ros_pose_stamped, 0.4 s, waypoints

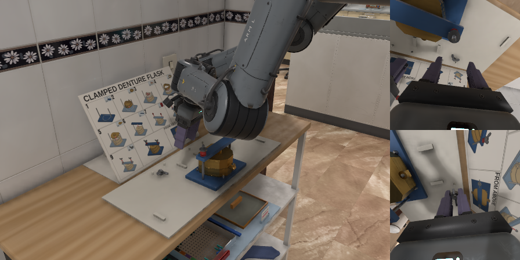R 540 -62 88, 0 -1 -100, 100 0 0, 17. L 425 94 153, 22 8 -97, -17 98 4, 60. Base. Camera -168 791 633, 56 -70 -44, -78 -62 -1
right_pose: {position: {x: 0.5405, y: -0.0622, z: 0.0875}, orientation: {x: 0.705, y: 0.709, z: -0.004, w: 0.003}}
right_gripper: {position: 0.0167}
left_pose: {position: {x: 0.4249, y: 0.0943, z: 0.1532}, orientation: {x: -0.084, y: 0.990, z: 0.032, w: 0.112}}
left_gripper: {position: 0.0602}
base: {forward: 0.0000, left: 0.0000, turn_left: 0.000}

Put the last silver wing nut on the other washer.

right_pose: {position: {x: 0.5206, y: -0.0637, z: 0.1035}, orientation: {x: 0.706, y: 0.709, z: -0.003, w: 0.002}}
right_gripper: {position: 0.0002}
left_pose: {position: {x: 0.4870, y: 0.1197, z: 0.0770}, orientation: {x: 0.106, y: 0.994, z: 0.008, w: 0.013}}
base: {forward: -0.0001, left: 0.0001, turn_left: 0.000}
